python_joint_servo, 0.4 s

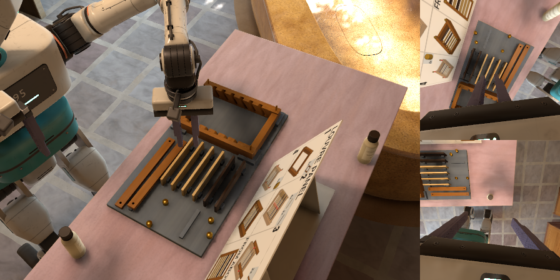R joints 151 29 -112 95 -38 99 -120, 349 -130 332, 0 0 -100, 0 -100 0, 128. L joints 126 36 -113 87 118 -92 -4, 488 212 196, 0 0 -100, -75 -66 0, 26. Torso joints 240. Base. Camera 957 -227 1023, -41 45 -79, 77 64 -3
right.servo_j([2.642, 0.514, -1.946, 1.666, -0.657, 1.723, -2.100])
right.gripper.move(0.128)
left.servo_j([2.201, 0.635, -1.971, 1.516, 2.064, -1.609, -0.068])
left.gripper.move(0.026)
torso.move(0.240)
base.move(0.000, 0.000, 0.000)

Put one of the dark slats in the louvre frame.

right.servo_j([2.641, 0.516, -1.947, 1.670, -0.659, 1.720, -2.099])
left.servo_j([2.044, 0.607, -1.969, 1.351, 1.964, -1.550, -0.488])
torso.move(0.241)
